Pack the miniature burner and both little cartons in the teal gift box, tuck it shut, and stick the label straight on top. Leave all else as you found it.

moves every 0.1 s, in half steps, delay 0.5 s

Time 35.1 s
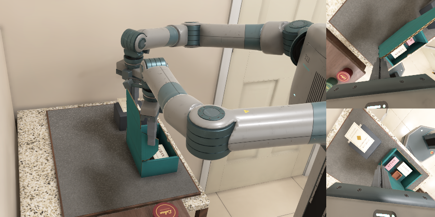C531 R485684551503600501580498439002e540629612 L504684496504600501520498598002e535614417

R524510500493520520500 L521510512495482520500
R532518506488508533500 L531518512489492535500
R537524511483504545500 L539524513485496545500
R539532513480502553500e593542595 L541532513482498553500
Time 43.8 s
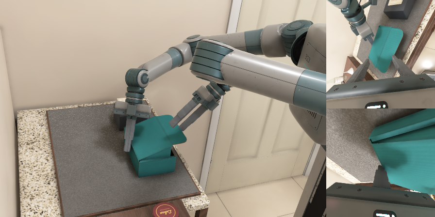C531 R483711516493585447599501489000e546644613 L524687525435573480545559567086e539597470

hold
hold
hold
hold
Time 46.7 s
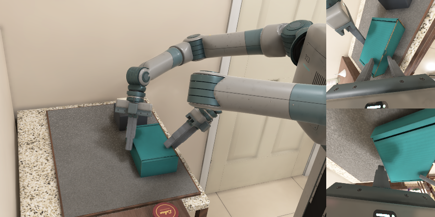C531 R484709517494585447599500488000e547644614 L521708523433571478542561567052e540617470

R426460607472566502500 L491446479545450493500
R430462611468566502500 L488446475545448493500
R436466616464564501500e562496559 L486446475543448493500
R441466618462562501500 L482448477541446493460e490488439
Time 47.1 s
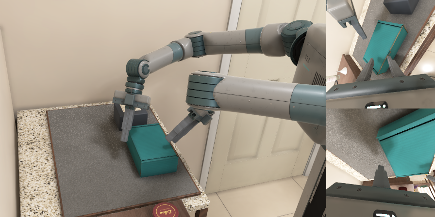C531 R478701521485583446597500474000e548641618 L521699523435573479538556574052e538615466

R447470621460560503500 L479452478537448493460e492486445
R453472625456560503500 L477456482535450492469e495488456
R463478628454556503500 L479462484529454492500e495478460
R473478630450554502500 L481466485525460492500e496470468
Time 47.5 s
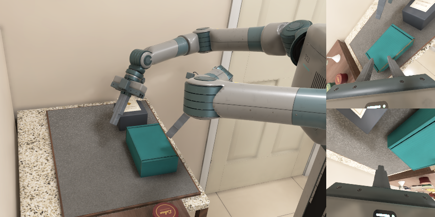C531 R466694538465574443581494442000e557640628 L520691520443580481518534592052e535615454

R487486629448552504500 L485474487519468493500e497470480
R499490626448548504534e550506528 L489478489514476495500e499482482
R512498611452542505500e574526527 L494486494
R521502596458536505500e575546517
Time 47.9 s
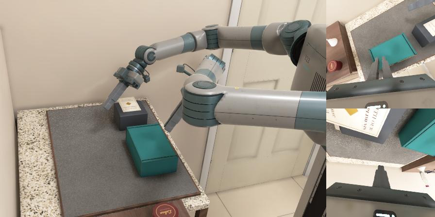C531 R457690557444561444557479421000e568639637 L516683517452587484491513599004e534613445

R528508580462530505500e578570506 L500498496502498500500
R535510569464526505500
R540514561464524505500
R546518555462522505500 L504498498
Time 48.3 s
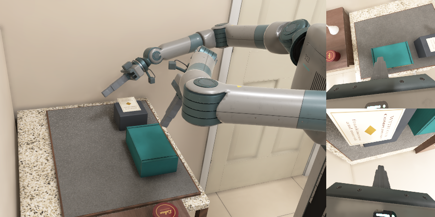C531 R454687578428544447534455417000e580639644 L513679515459590486471502596000e533609440

R554522554460522505500
R568530555453524507500
R578536554449526508500 L502498498
R581538550449524510500
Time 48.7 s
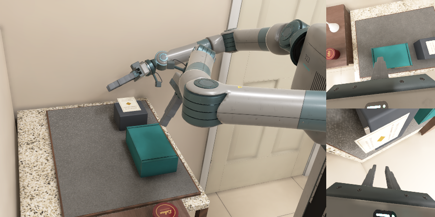C531 R457689592418531452520437425034e593647647 L513678515460591487469500595000e533609439

R573534541455520511500
R562528531465516510500
R547522519475510506500
R527512510486506505500
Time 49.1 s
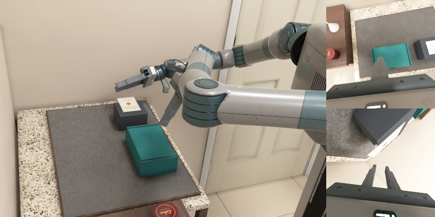C531 R465692601412518457514422439034e608664642 L513678515460591487469500595000e533609439

R514504503
hold
hold
hold
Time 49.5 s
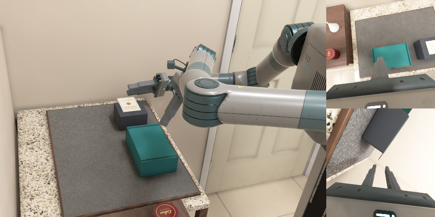C531 R477699608406504465512410459034e625684627 L513678515460591487469500595000e533609439

hold
hold
R500496496
hold
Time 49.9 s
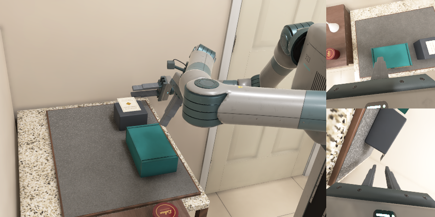C531 R480700610406500467512407464034e628688622 L513678515460591487469500595000e533609439

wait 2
R494498475e490500501
R485502453
R482504443
R484504447
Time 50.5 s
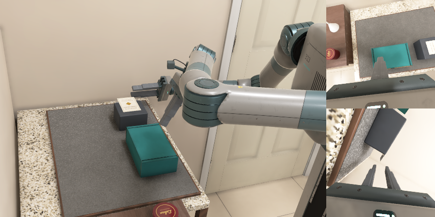C531 R480700609406500467513407464034e628689622 L513678515460591487469500595000e533609439

R489502461
R494498475
R499496488
R502496494500500498500
R502496496
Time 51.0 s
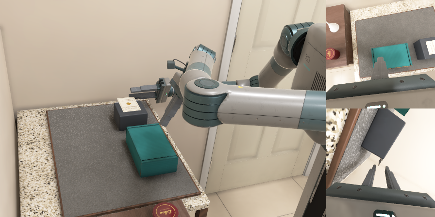C531 R478701604406500467513407464034e626689621 L513678515460591487469500595000e533609439

hold
hold
R502498498500500500466
hold
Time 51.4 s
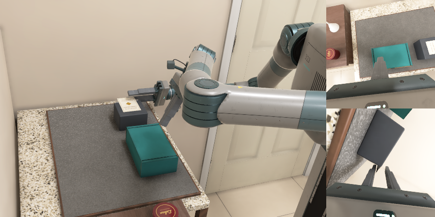C531 R476701599405500467513407464034e625690619 L513678515460591487469500595000e533609439

hold
hold
R502492498
R504470494
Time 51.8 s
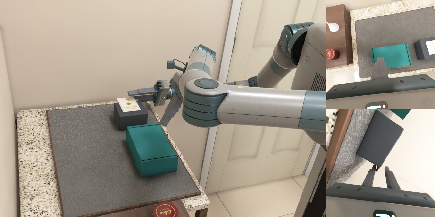C531 R476701599405501467512407464034e625690620 L513678515460591487469500595000e533609439

R505446490
R507424486
R509416481
R517420457
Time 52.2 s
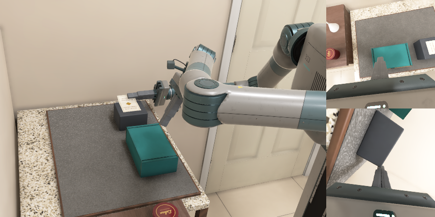C531 R476701599405501467512407465000e625690620 L513678515460591487469500595000e533609439

R525428432
R535444402
R543460383e493478520
R549478371e492498501
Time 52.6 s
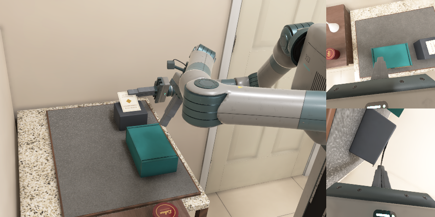C531 R477695598405501468512407465000e625686625 L513678515460591487469500595000e533609439

R552490367500500500500
R556500368
R558506368500500500500
R560508368500500500500e491548453
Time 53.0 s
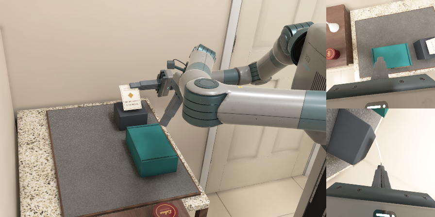C531 R480683589405501468511407464000e625676635 L513678515460591487469500595000e533609439

R560510370e494556443
R557508376500500500500e494558439
R552506385e494554439
R545502405e496544446
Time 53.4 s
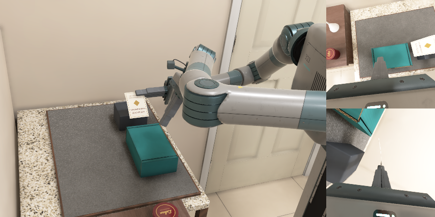C531 R487681569405501468511407464000e624676634 L513678515460591487469500595000e533609439

R535498426e495534456
R523498454e496520472
Re495510486
hold
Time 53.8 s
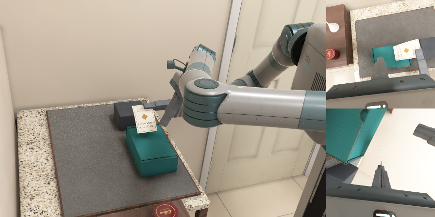C531 R496683548405501469511407464000e623685626 L513678515460591487469500595000e533609439

R502498496
hold
hold
hold
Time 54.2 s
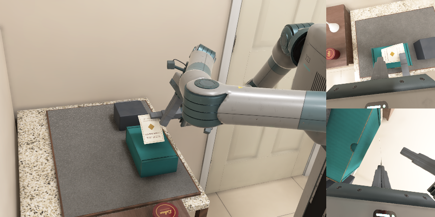C531 R502684535405501469511407464000e623691618 L513678515460591487469500595000e533609439

hold
R502498500
hold
hold
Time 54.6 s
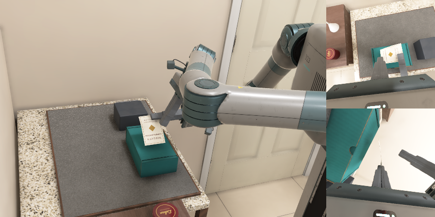C531 R502684534405501469511407464000e623692618 L513678515460591487469500595000e533609439

hold
R506514498 L492520501
R508528497 L482546503
R508540499500500502500 L470574506
R506542500 L464586505
R502542506 L466588506500498502500
R499542512e532514476 L472582504
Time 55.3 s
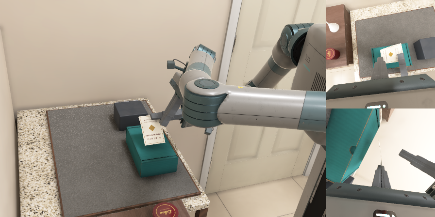C531 R502684534405501468511407464000e623692618 L513678515460591487469500595000e533609439

R497536514e528512478 L484568503
R497530514 L492556501
R499520508 L498544500
L502536498
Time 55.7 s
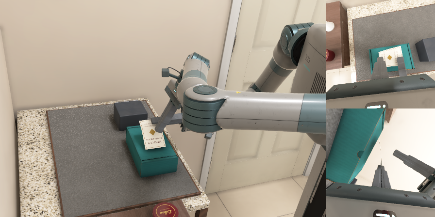C531 R503689534405500468511407465000e627694615 L508688516460591486468500595000e534615441

L502522498
R502500500500500500512 L502512498
R502498500
hold
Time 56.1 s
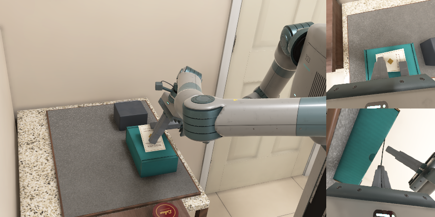C531 R502696536405500468512407465000e632696612 L505700517460590486468500595000e535622443

hold
R502496504
R506490525
R515482549
